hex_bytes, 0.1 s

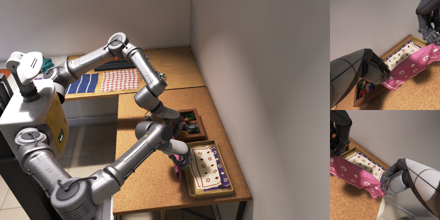R 25 856 719, 1 100 1, 100 -1 10, 0, tips 18 46 132, 25 61 134, 6 62 134, -11 59 131. L 5 856 893, 1 100 1, -100 1 -9, 0, tips 18 -47 133, 25 -60 135, 6 -58 134, -11 -54 131. Base. Camera 1805, -2 63 78, 100 4 0

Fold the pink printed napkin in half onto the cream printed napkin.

809878809800800800FFF8008008008008008008008008008008008007F8789803800800800FFF800800800800800800800800800800800800800800800
